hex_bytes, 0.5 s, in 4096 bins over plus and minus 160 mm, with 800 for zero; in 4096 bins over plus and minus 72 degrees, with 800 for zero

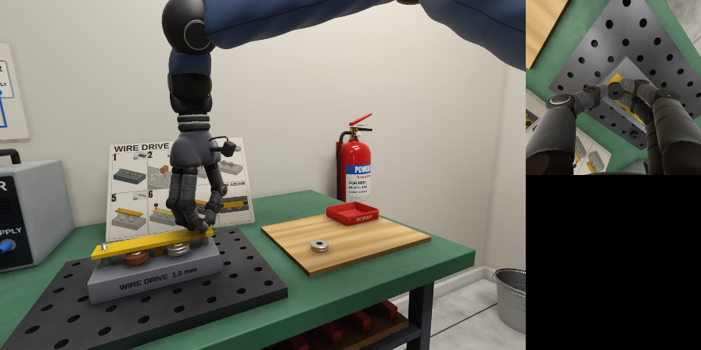R -130 171 486, 0 100 0, -48 0 -88, 17, tips 0 -19 176, 15 20 178, -15 20 178. Base. Camera 266, -1 18 98, 100 6 0

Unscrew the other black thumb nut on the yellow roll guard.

7DE8118097FF80222AFCE8007F580C80080080F80080980D800800800
